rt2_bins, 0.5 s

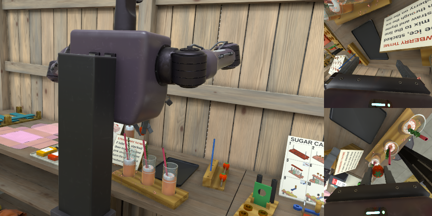R 293 57 257, -2 15 -99, -78 -62 -8, 33. L 467 152 186, 21 -53 -82, 47 79 -39, 110. Base. Camera -614 -506 570, 87 46 -19, 48 -88 7

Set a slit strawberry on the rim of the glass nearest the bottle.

0 105 160 78 114 135 106 181 128 128 128 128 128 128 0 128 128 128
